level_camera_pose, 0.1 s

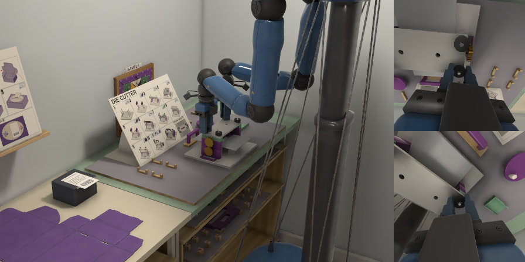R 135 858 2169, 0 100 0, -32 0 95, 26. L 48 860 2023, 0 100 0, -60 0 -80, 26. Base. Camera 1001, 0 39 92, 100 -1 0
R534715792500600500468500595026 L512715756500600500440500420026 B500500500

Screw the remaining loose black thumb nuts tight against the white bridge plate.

R534715792500600500475500597041 L512715756500600500431500427041
